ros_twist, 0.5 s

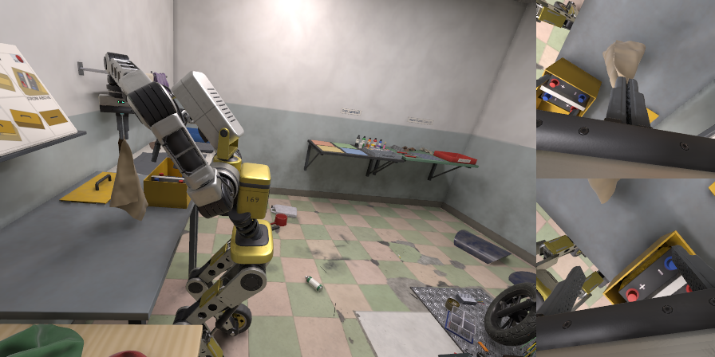R 311 -133 1043, 17 34 -93, 89 -45 0, 110. L 370 67 1192, 0 0 -100, 89 45 0, 2. Base. Camera -33 876 1400, -9 -93 -35, -99 5 13

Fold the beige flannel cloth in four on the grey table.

right_twist: {linear: {x: -0.008, y: 0.054, z: -0.007}, angular: {x: 0.03, y: -0.02, z: -0.16}}
right_gripper: {position: 0.081}
left_twist: {linear: {x: 0.000, y: 0.000, z: 0.000}, angular: {x: 0.00, y: 0.00, z: 0.00}}
left_gripper: {position: 0.003}
cmd_vel: {linear: {x: 0.000, y: 0.000}, angular: {z: 0.000}}
